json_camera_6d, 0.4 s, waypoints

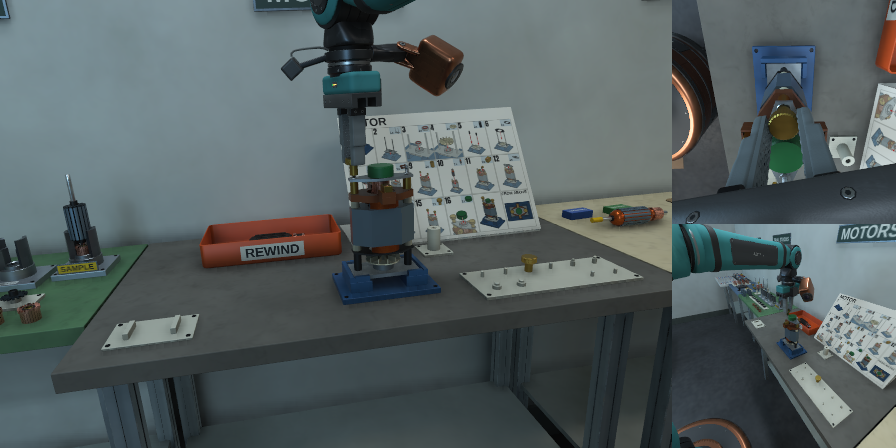R 27 -105 681, 6 96 28, -37 -24 90, 23. Base. Camera 313, -6 -96 -28
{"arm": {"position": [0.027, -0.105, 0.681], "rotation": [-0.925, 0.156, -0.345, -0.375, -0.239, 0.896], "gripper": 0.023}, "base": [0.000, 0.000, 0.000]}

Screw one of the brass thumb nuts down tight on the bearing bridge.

{"arm": {"position": [0.026, -0.104, 0.682], "rotation": [-0.787, -0.134, 0.603, 0.615, -0.254, 0.746], "gripper": 0.000}, "base": [0.000, 0.000, 0.000]}
